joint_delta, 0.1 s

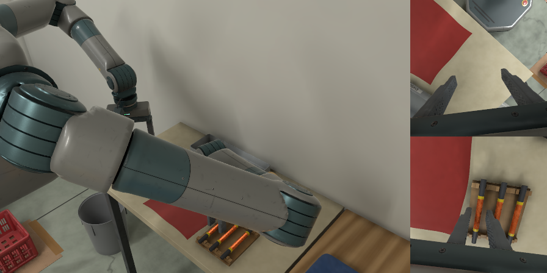R joints 52 38 -92 108 53 -77 72, 465 -171 33, 0 0 -100, 6 -100 0, 32. L joints 86 37 -122 124 -114 64 144, 443 174 148, 0 0 -100, -77 64 0, 99. Torso joints 896. Base. Camera -64 -754 916, 54 61 -58, 72 -69 -6

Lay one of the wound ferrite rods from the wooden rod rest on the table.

R496499500496498503499500 B500500500
